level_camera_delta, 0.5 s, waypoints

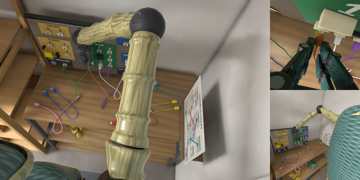R -210 981 783, 2 99 15, 99 0 -13, 15. Camera 1954, 7 85 52, 100 -8 0

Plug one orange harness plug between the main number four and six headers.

R501501509500500500485
